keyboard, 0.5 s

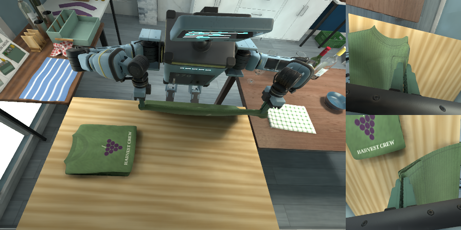R -96 646 451, 1 98 -18, 1 18 98, 3. L 526 646 446, -1 99 -17, -2 -17 -99, 4. Base. Camera 890, 7 85 52, 100 -9 0

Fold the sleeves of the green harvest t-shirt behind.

R> x2 L> x3 B 71 0 0.1
